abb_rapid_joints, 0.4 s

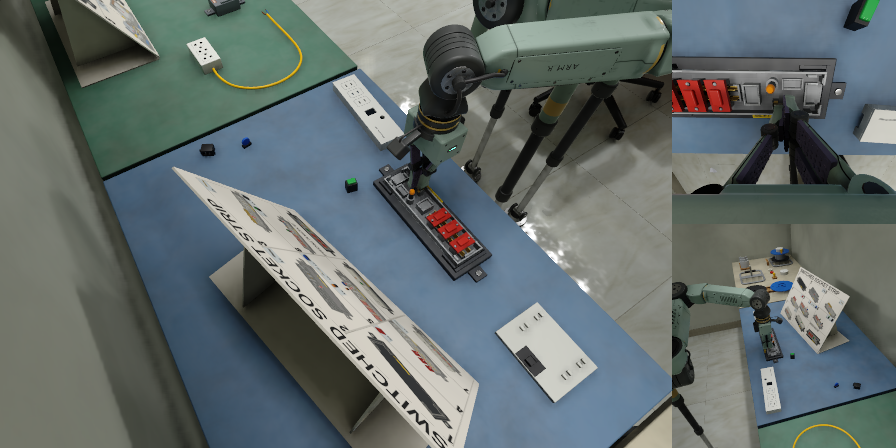R joints -92 108 82 122 71 87 -30, 576 187 46, 0 0 -100, -1 -100 0, 0. Torso joints 583. Base. Camera 936 478 632, -26 -44 -86, -84 54 -2
MoveAbsJ [-91.9,108.3,82.1,121.8,70.6,87.0,-29.9], vmax, fine, tool0;
g_MoveTo 0.0;
Set_torso [582.8];
Set_base [0.0,0.0,0.0];

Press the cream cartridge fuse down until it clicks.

MoveAbsJ [-91.8,108.3,82.0,121.4,70.1,87.1,-29.6], vmax, fine, tool0;
g_MoveTo 0.3;
Set_base [0.2,-0.1,0.0];
